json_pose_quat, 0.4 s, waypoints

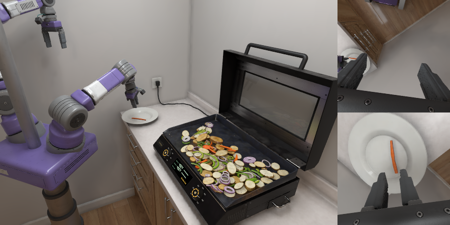R 643 -127 148, 32 3 -95, -95 -8 -32, 25. L 377 173 572, 0 0 -100, 0 100 0, 94. Camera -578 -831 780, 84 32 -45, 35 -94 -2
{"right": {"position": [0.643, -0.127, 0.148], "rotation": [0.118, -0.727, 0.668, -0.109], "gripper": 0.025}, "left": {"position": [0.377, 0.173, 0.572], "rotation": [0.000, 0.000, -1.000, 0.000], "gripper": 0.094}}

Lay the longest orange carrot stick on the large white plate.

{"right": {"position": [0.638, -0.127, 0.155], "rotation": [0.117, -0.727, 0.669, -0.107]}, "left": {"position": [0.377, 0.174, 0.572]}}
